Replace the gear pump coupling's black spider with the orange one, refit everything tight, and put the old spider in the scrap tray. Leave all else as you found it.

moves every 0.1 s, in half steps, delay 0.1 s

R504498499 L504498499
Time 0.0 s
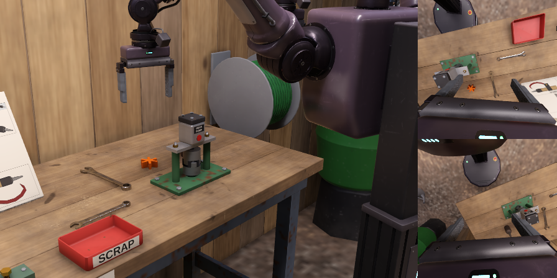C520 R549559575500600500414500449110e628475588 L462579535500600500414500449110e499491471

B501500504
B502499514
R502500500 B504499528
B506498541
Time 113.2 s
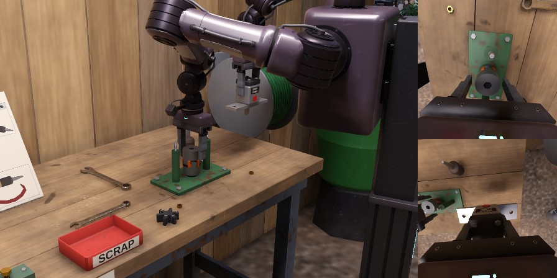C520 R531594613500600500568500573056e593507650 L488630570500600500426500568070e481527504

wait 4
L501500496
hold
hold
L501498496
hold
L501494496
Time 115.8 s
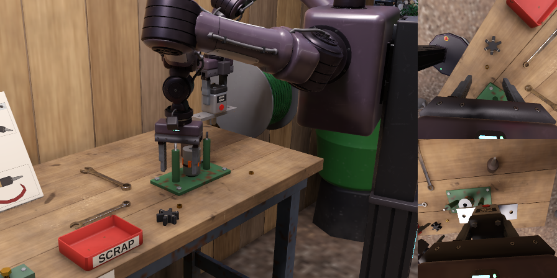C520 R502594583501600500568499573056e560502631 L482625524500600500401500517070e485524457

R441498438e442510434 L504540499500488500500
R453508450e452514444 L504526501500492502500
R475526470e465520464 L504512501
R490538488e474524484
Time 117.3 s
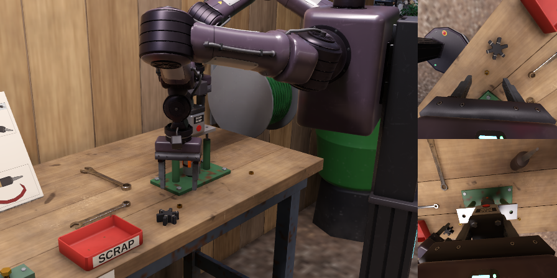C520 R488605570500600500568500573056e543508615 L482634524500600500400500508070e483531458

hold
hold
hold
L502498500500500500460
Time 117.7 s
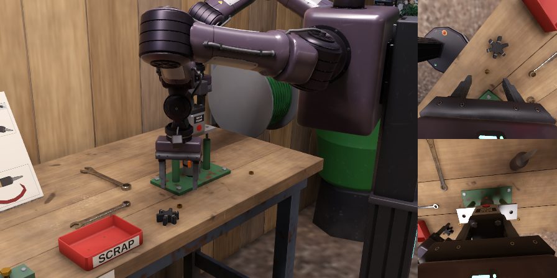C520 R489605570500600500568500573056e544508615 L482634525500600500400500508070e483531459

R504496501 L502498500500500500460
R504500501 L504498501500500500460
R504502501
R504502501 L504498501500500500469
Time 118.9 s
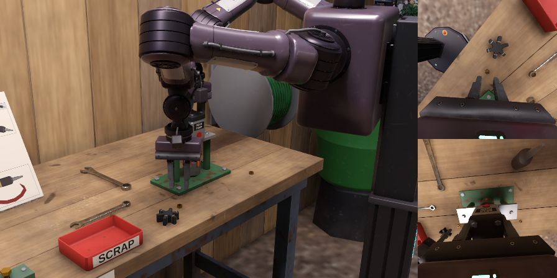C520 R489610570500600500568500573056e542511615 L482634524500600500400500508026e483531459

R504502501
R504502501
R504500501
hold
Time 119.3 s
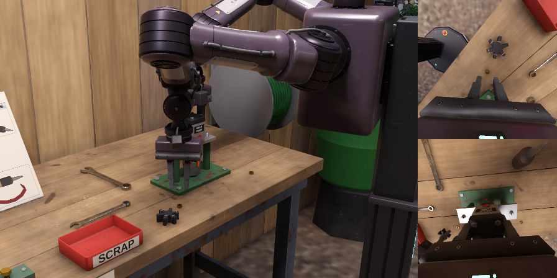C520 R489612570500600500568500573056e541512616 L482634524500600500400500508026e483531459

hold
R502502500500500500520 L504516501500510500500
L504534501500520500500
L502544500500516500500e492536511
L502546500500508500500e492542509
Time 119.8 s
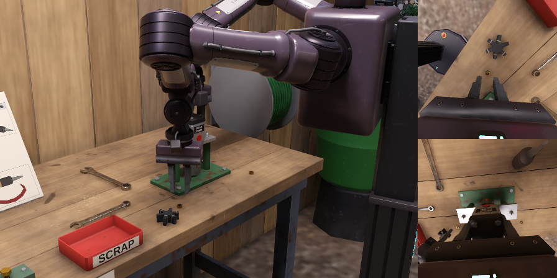C520 R489612570500600500568500573056e541512615 L482638524500600500401500515026e482532460

R504500501 L502538498e494528511
L502524500
R506498501 L504510501
hold
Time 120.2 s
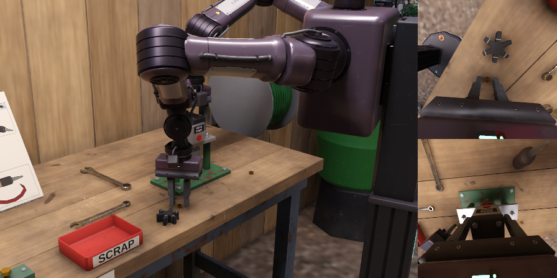C520 R489612570500600500568500574076e541513615 L482647524501600500402501519026e481539461

L502498500
hold
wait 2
L502498500500500502474
hold
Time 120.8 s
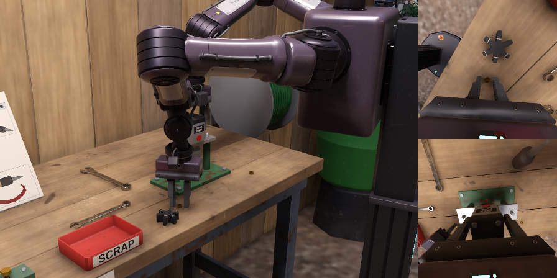C520 R489612570500600500568500573076e541513615 L482647524500600500402500519026e481539461

hold
hold
hold
hold
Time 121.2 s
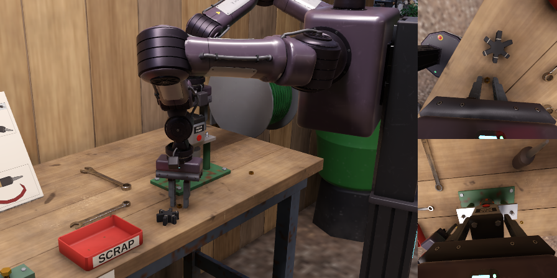C520 R489612570500600500568500574076e541513615 L482647524500600500402500519016e481539461

hold
hold
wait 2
R504480501e503486496
R504458501e509474495
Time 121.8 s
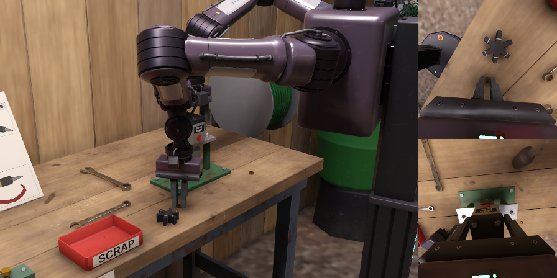C520 R489612570500600500568500574076e541513615 L482647524500600500402500519012e481539461

R502438500
R506428501500498500500
R512430504500492500500 L504498501
R523442506500482500500 L504496501
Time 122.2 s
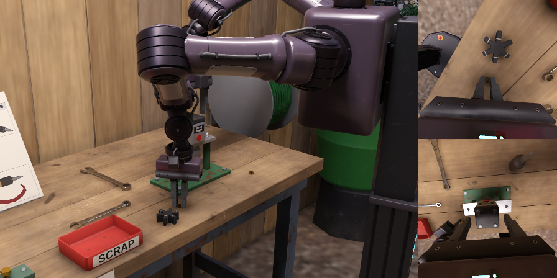C520 R489598570500600500567500575076e545506615 L482647524500600500402500519012e481538462

R545464511500460500500 L502480502
R570486517500438500500 L502458502
R590500523500422500500e552474539 L504436501500492500500
R600508522500410500500e557474538 L504420501500482500500
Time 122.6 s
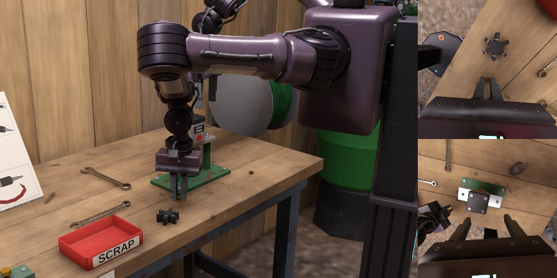C520 R500592573499600500535500594076e553499620 L482641524500600500402500518012e481536460

R598520520500404500500e551484535 L504404503500472500500
R588532520500402498500e540494531 L503398509498466500500
R572548518500402498500e523502522 L497406528498460498500e504444523
R556562515500402500500e504508513 L493418554500456498500e502432551
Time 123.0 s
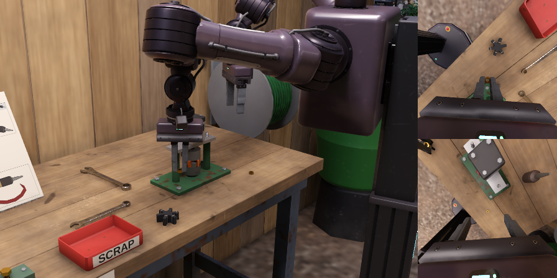C520 R521598577500600500462500593076e565495628 L482620526500600500400500495012e484529456

R543580511500404500500e481518503 L489444577500458500500e493442578
R535592508500404500500e462526494 L489470593500460500500e487468595
R527590506500410500500e457530491 L489488593500466500500
R522582504500420500500e455534489 L490498586500472500500
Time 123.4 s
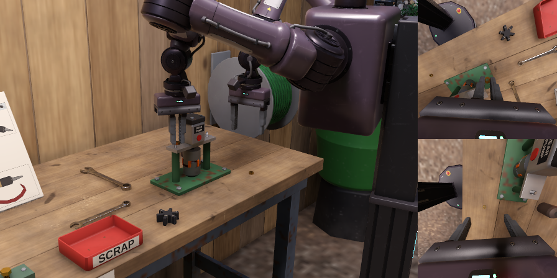C520 R530616579500600500410500543076e562498629 L480609544500600500407500464012e483517471

R518570501500432500500e459538493 L493504568502476500500
R514556500500446500500e468546509 L496508550502482500500
R512540502500462500500e480542513 L499514528
R508526501500474500500e488530512 L502518511500498502500
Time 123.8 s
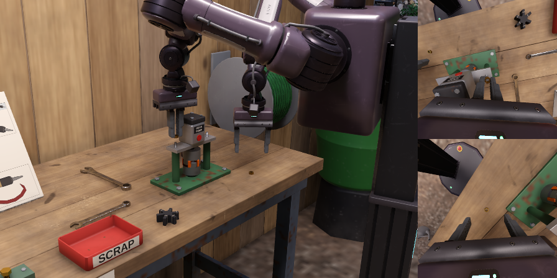C520 R533631580501600500400501496076e553507628 L478611558500600500414500449012e482518487

R504512499e494520509 L502512500500498502500
R502502498500498502500
hold
R502498498500500500500
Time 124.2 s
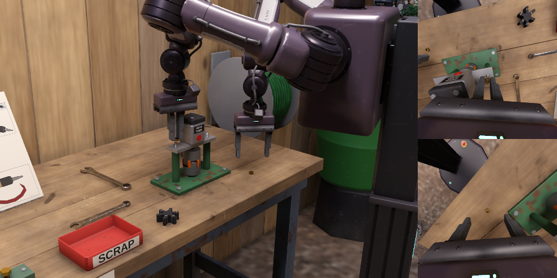C520 R533634580500600500401500488076e552512630 L478613558500600500414500448012e481519489

L502500500
hold
hold
L502498498
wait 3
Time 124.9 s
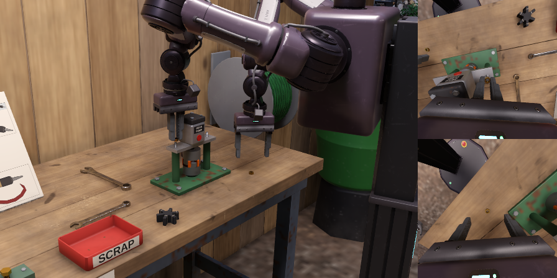C520 R533634580500600500401500488076e552511630 L478613558500600500414500448012e481519489

R500500498 L500498498
hold
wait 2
R502498498500500500460 L502500498
R502498498500500500460 L502502498
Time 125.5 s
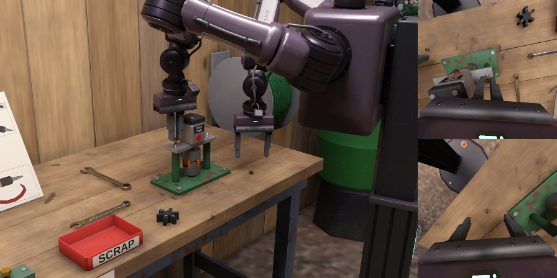C520 R533634580500600500401500488076e551512630 L477613558500600500414500448012e481519489

R502500500500500500460 L502506498
R502500500 L502508500
L502508500
R502498498500500500460 L502508498
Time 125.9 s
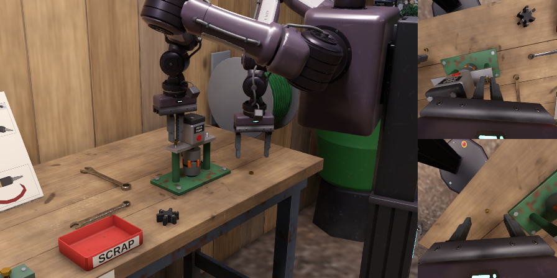C520 R533634580500600500401500488067e551512630 L477615558500600500414500448012e481520489

R502498498500500500473 L502508498
L502508498
L502506498
L502504498500500500500
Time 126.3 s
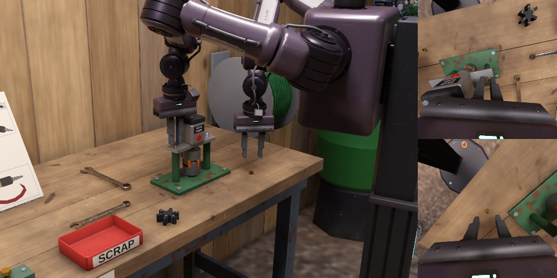C520 R533634580500600500401500488036e551512630 L477617558500600500414500449012e481521489

hold
hold
hold
hold
L502500498500546500500
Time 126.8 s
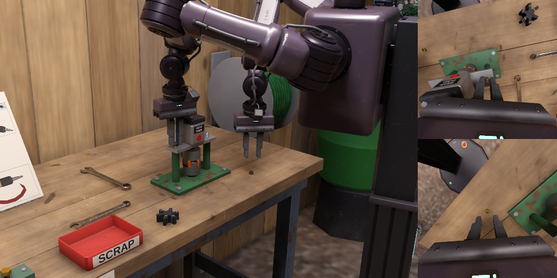C520 R533634580500600500401500488026e551512630 L477617558500600500414500449012e481521489

L502500498500594500500e507480509
L502500498500610500500
L502500498500608500500
L501500496500608500500e512476512
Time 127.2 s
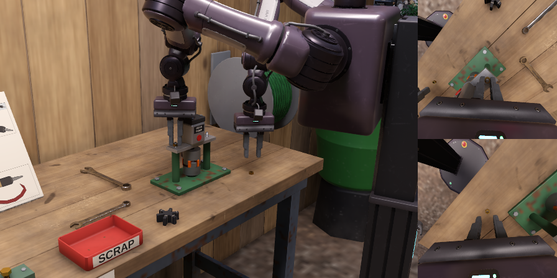C520 R533634580500600500401500488026e551511630 L478617558500600500401500513012e482518490

L501500496500610500500
L500500498500610502500
L500500498500610502500
L500500498500610500500e504492511
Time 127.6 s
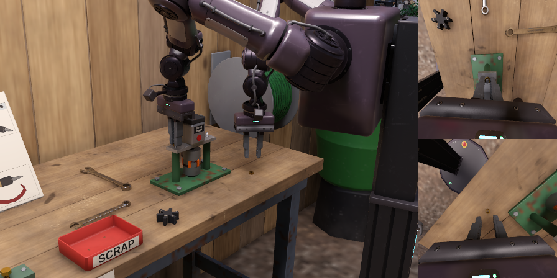C520 R533634580500600500401500488026e551512630 L478617558500600500444500583012e484513492

L500500498500608500500
L500500498500608502500e499500504
L500500498500610502500e496510501
L500500498500610500500
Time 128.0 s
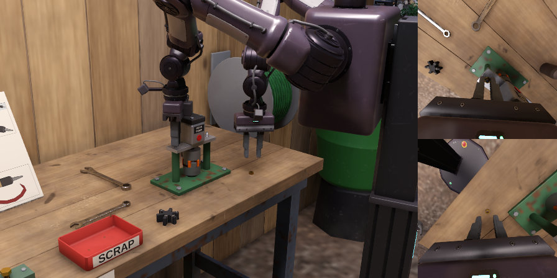C520 R533634580500600500401500488026e551511630 L478617558500600500524500597012e485511493

L500500500500610500500e499502504
L500500500500610500500
L500500500500610500500e499502504
R502500500 L500500500500610500500e497506504
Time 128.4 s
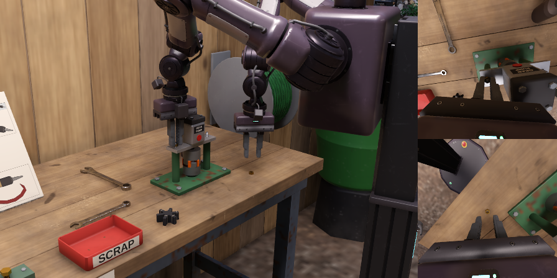C520 R533634580500600500401500488026e551511630 L478617558500600500589500546012e485510493

L500500500500610500500e496508501
L500500500500608500500
L502500500500610500500e499504504
L502500500500610500500
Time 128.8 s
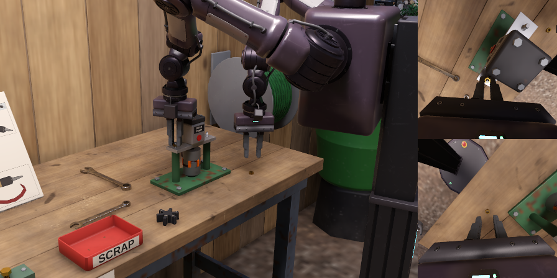C520 R533634580500600500401500488026e551512630 L477617558500600500593500464012e485510493

L502500500500610500500e498506502
L502500500500610500500
L502500500500602500500
L502500498500562500500
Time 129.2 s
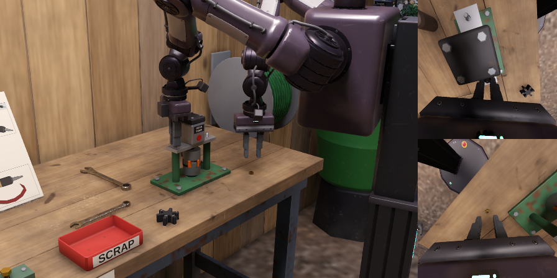C520 R533634580500600500401500488026e551512630 L477617558500600500536500407012e485510493

L502500498500522500500
hold
hold
L502500498500498500510
hold
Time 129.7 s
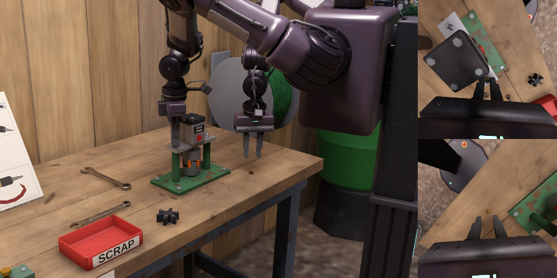C520 R533634580500600500401500488026e551512630 L477617558500600500518500402012e486509494

hold
hold
hold
hold
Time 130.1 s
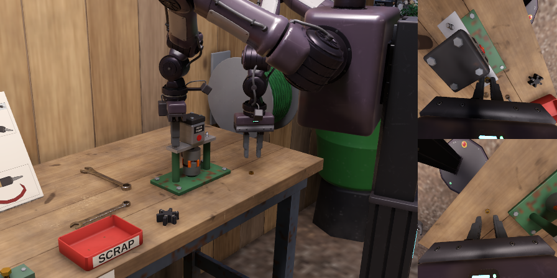C520 R533634580500600500401500488026e551512630 L477617558500600500518500402019e486509494

L502498500
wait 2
L502498500500452500500
L502498500500404500500
L502500498500388500500
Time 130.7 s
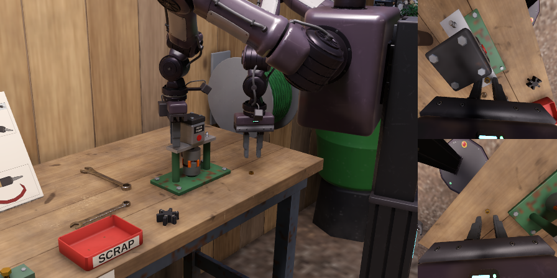C520 R533634580500600500401500488026e551512630 L477617558500600500533500406022e486510493

L502500498500388500500
L502500498500386500500
L502498498500386502500e490522496
L502498498500388502500
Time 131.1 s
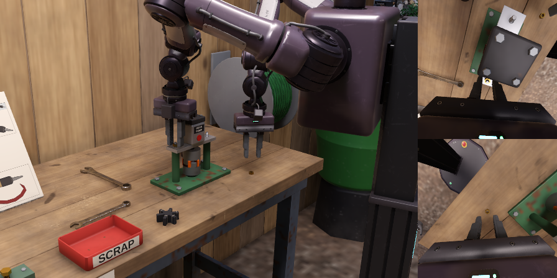C520 R533634580500600500401500488026e551512630 L477617558500600500593500464022e482517490

L502498500500388500500
L502500500500386500500
L502500498500386500500e492522499
L502498500502388500500e496510497
